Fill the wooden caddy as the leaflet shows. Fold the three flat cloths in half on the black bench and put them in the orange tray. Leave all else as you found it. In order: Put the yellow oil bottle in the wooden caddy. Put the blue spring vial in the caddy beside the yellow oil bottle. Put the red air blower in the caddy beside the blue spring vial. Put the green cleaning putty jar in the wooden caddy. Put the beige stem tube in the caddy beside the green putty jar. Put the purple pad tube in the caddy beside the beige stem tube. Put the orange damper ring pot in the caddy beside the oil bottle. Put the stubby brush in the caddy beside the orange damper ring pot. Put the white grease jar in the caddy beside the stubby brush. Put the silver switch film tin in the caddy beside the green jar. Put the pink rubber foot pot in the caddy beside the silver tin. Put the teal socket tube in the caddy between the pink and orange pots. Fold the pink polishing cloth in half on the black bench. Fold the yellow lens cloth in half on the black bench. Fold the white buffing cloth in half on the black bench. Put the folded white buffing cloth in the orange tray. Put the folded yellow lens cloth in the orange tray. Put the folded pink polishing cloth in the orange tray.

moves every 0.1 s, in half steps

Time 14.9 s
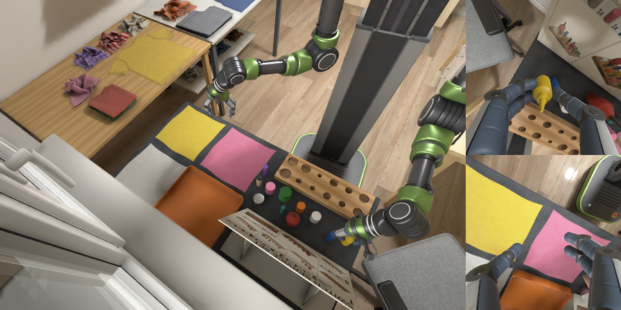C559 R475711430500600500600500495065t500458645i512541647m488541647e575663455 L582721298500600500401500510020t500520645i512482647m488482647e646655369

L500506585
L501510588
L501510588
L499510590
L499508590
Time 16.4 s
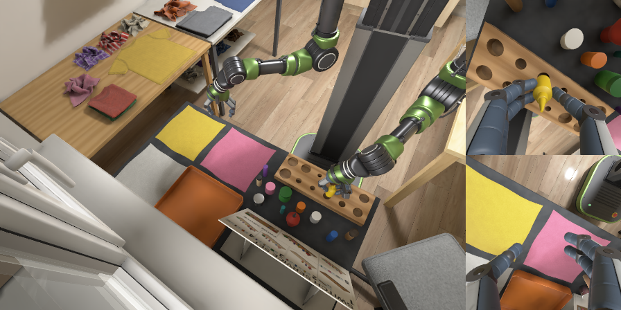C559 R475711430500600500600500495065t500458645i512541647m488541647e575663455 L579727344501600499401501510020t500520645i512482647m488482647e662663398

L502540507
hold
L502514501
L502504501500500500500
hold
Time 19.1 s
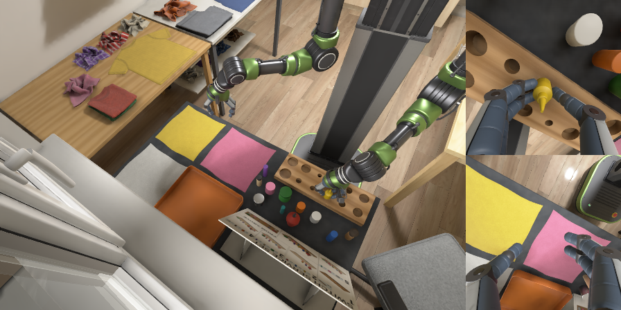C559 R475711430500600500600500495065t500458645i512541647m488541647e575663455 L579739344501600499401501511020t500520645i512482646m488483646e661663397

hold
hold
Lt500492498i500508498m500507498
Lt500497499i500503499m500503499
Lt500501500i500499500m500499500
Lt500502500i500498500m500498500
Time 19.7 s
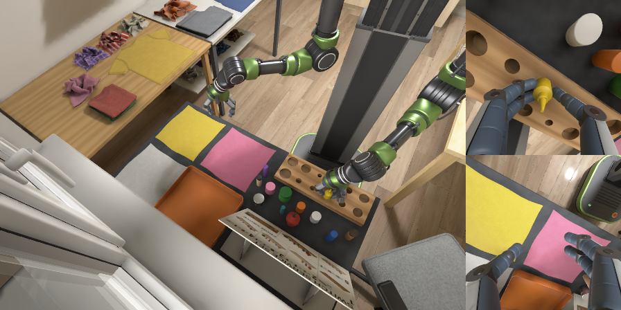C559 R475711430500600500600500495065t500458645i512541647m488541647e575663455 L579739344501600499401501511023t500521645i512481647m488481647e661663397

Lt500503500i500497500m500497500
Lt500504500i500496500m500496500
Lt500509500i500490500m500490500
Lt500507500
hold
hold
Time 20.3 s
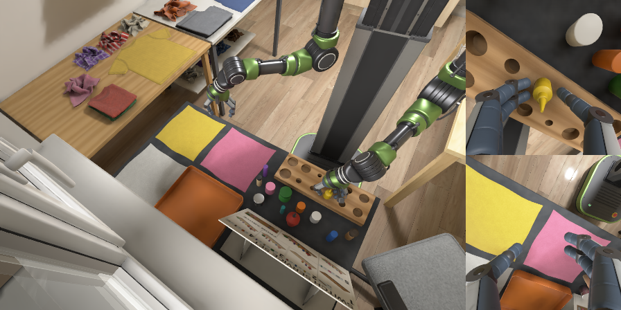C559 R475711430500600500600500495065t500458645i512541647m488541647e575663455 L579739344501600499401501511041t500530645i512471647m488471647e661663397

hold
L503490500
L503478500
L503458500
L502442501
L502430501
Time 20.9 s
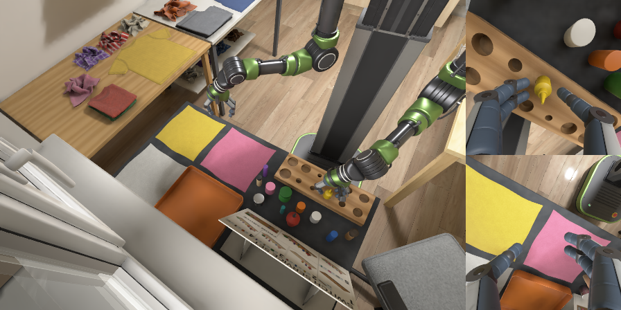C559 R475711430500600500600500495065t500458645i512541647m488541647e575663455 L579734344501600499401501511043t500530645i512470647m488470647e661663397

L502424501
L502434501
L502448501
L502466501
hold
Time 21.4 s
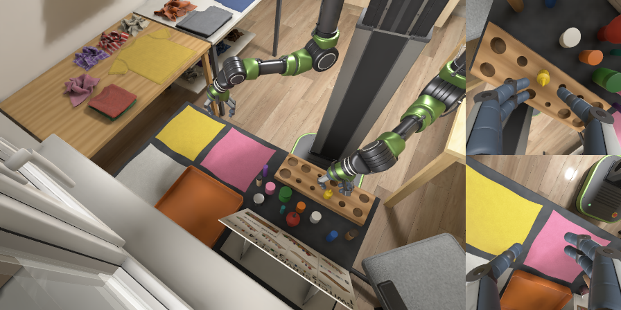C559 R475711430500600500600500495065t500458645i512541647m488541647e575663455 L579723344501600499401501511043t500530645i512470647m488470647e662663398

hold
hold
hold
L500500490
L499500476
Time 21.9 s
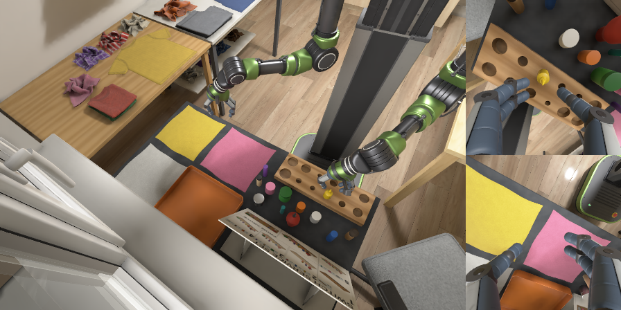C559 R475711430500600500600500495065t500458645i512541647m488541647e575663455 L579722344501600499401501511043t500530645i512470647m488470647e662663398

L497500453
L495498437
L492498424
L493498420
L493498417
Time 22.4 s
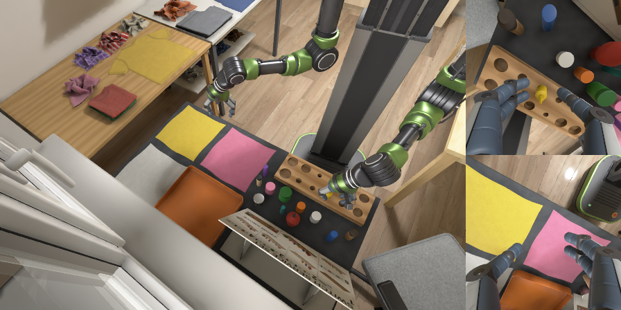C559 R475711430500600500600500495065t500458645i512541647m488541647e575663455 L577722333501600499401501511043t500530645i512470647m488470647e656662392

L493498417502502501500
L493498417
L493498417
L493498417
L493500420
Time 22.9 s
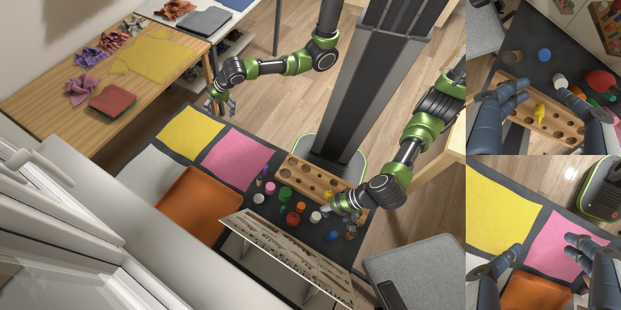C559 R475711430500600500600500495065t500458645i512541647m488541647e575663455 L576722315501600500401501511043t500530645i512470647m488470647e649659381

L494504425
L495514434
L496530451
L498546468
L501556483
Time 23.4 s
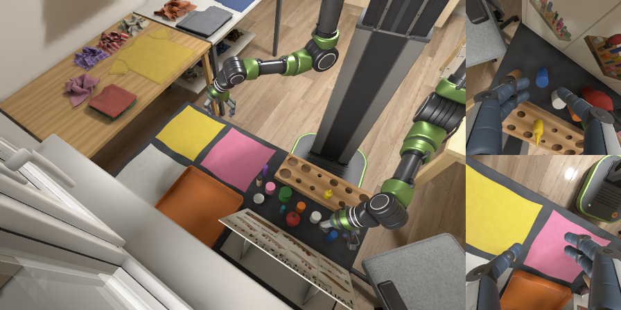C559 R475711430500600500600500495065t500458645i512541647m488541647e575663455 L574727305501600500401501511043t500530645i512470647m488470647e643655371

L502560494
L503552497
L503542500
hold
L502512501
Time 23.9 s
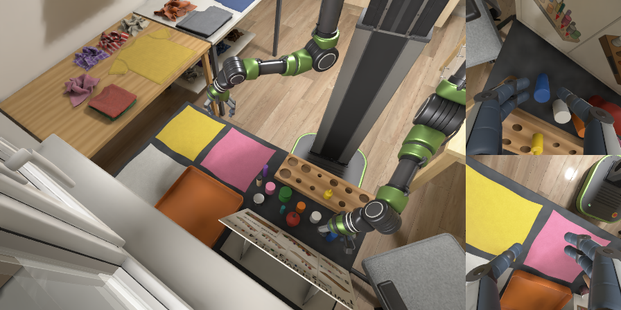C559 R475711430500600500600500495065t500458645i512541647m488541647e575663455 L574735304501600500401501511043t500530645i512470647m488470647e641653368

hold
hold
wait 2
Lt500495500i500506500m500505500
L502498504
Lm500505500
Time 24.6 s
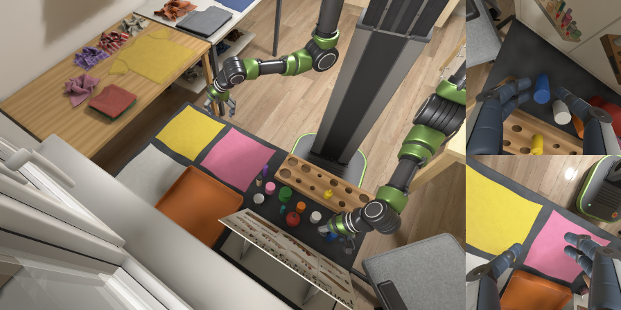C559 R475711430500600500600500495065t500458645i512541647m488541647e575663455 L574736304501600500401501511036t500527645i512474647m488474647e641653368

Lt500495500i500506500m500505500
Li500506500m500505500
Lt500496500i500506500m500505500
Lt500496500i500506500m500505500
Lt500496500i500506500m500505500
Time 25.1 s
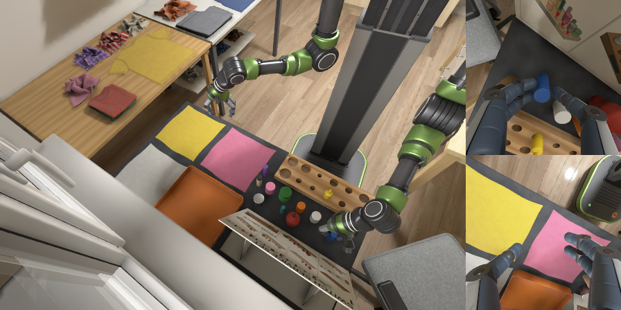C559 R475711430500600500600500495065t500458645i512541647m488541647e575663455 L574736304501600500401501511023t500521645i512482647m488480647e641653368

Lt500496500i500506500m500505500
Lt500496500i500506500m500505500
Lt500501500i500501499m500505500
Lt500499500i500503499m500501500
Lt500495498i500506498m500503499
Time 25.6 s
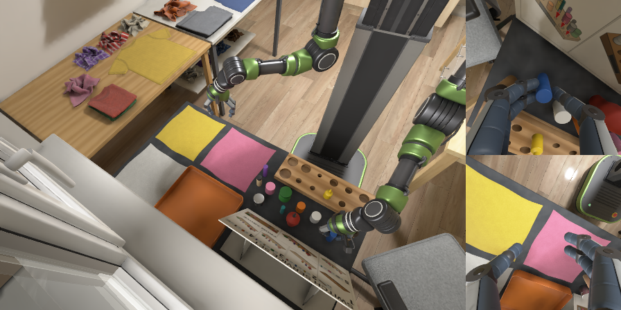C559 R475711430500600500600500495065t500458645i512541647m488541647e575663455 L574736304501600500401501511018t500520646i512485647m488486647e641653368

Lt500490497i500508498m500504498
Lm500505498
hold
Li500508497
hold
hold
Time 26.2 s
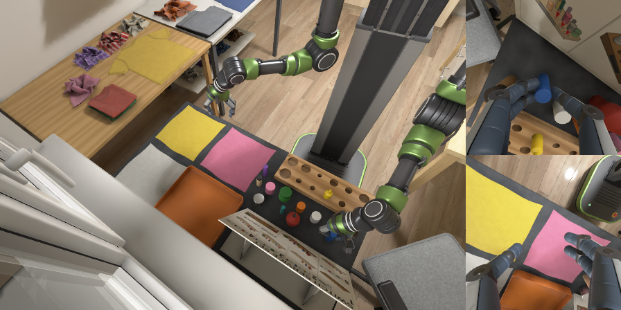C559 R475711430500600500600500495065t500458645i512541647m488541647e575663455 L574736304501600500401501511015t500518645i512486647m488486647e641653368

L502486501
L502472501
L502450501
L505436504
L508432512500496500500
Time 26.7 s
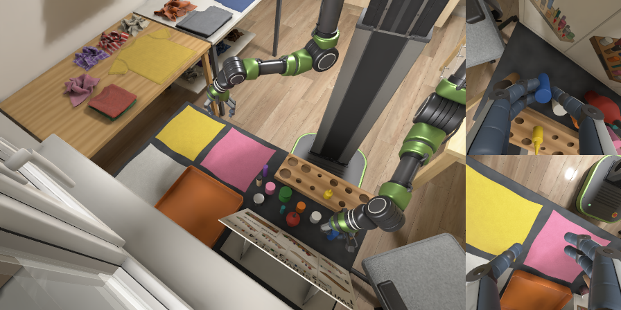C559 R475711430500600500600500495065t500458645i512541647m488541647e575663455 L574730304501600500401501511015t500518645i512486647m488486647e642654370

L515438523500492500500
L521454538502486501500
L530470552502480501500
L536482563502476501500
L541490570500474500500
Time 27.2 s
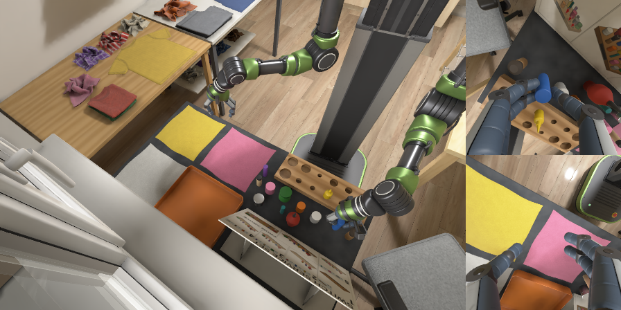C559 R475711430500600500600500495065t500458645i512541647m488541647e575663455 L579721312500600500400500501015t500518645i512486647m488486647e649659379

L543496574500472500500
L544498577500472500500
L544500577500470500500
L544500577500470500500
L542502575500470500500
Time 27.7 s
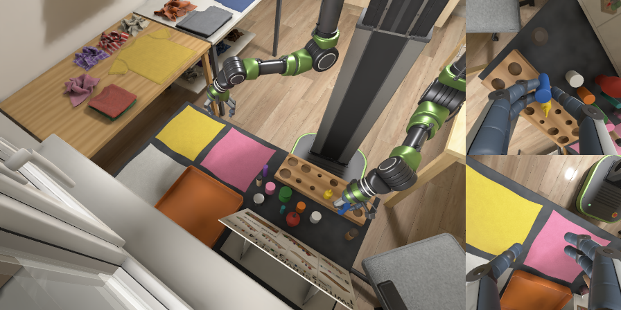C559 R475711430500600500600500495065t500458645i512541647m488541647e575663455 L587721326500600500402500482015t500518645i512486647m488486647e660663393

L540504571500472500500
L533516555500480500500
L523528539
L512534520500494500500
L507534511
